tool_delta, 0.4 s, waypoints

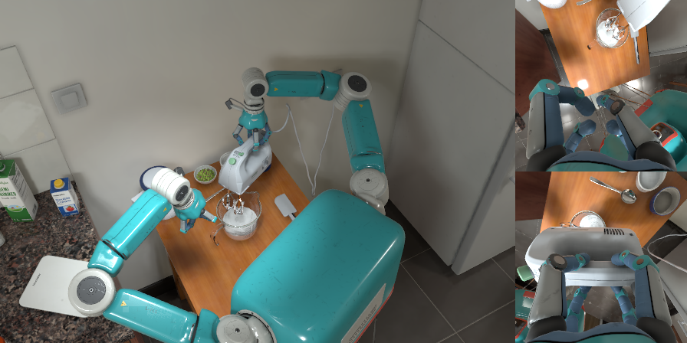R -55 1205 1169, -7 99 -12, 97 9 21, 44, tips 0 -30 123, 29 0 122, 0 27 122, -28 0 122. L -191 1175 875, 20 93 30, 48 -36 80, 6, tips 0 0 123, 19 0 91, 0 -19 91, -19 0 91. Base. Camera 1561, -2 75 66, 100 3 0

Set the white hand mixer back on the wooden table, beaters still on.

R524553532536476505485t499522491i463508475m493460473r540509471 L521384460501500500499t500501500i500500500m500500500r500500500 B500500500
